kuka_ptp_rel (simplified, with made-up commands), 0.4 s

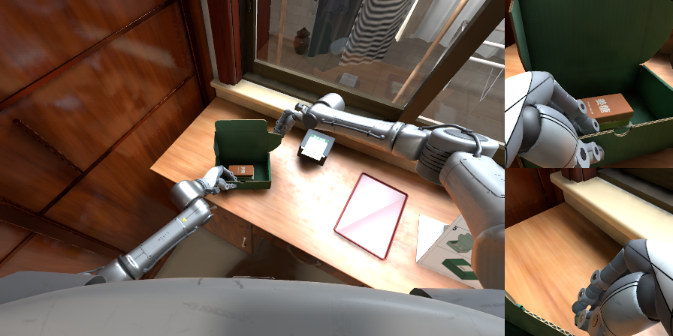R joints 52 35 -71 75 75 -33 48, 700 -75 140, -30 52 -80, 95 19 -23, 0, tips 18 46 133, 26 56 136, 7 54 135, -12 55 131. L joints 2 23 -41 95 7 -30 64, 525 90 45, 7 -59 -81, -100 -7 -4, 0, tips 17 -43 134, 25 -56 134, 6 -56 135, -12 -56 131. Torso joints 932. Base. Head 2 58. Camera 120 2 816, 53 2 -85, 4 -100 0

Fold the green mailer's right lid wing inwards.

R: PTP_REL {A1 -4.15, A2 3.77, A3 0.62, A4 7.98, A5 -10.89, A6 2.17, A7 8.40}
L: PTP_REL {A1 -0.03, A2 -0.01, A3 0.01, A4 0.10, A5 -0.05, A6 -0.08, A7 0.01}
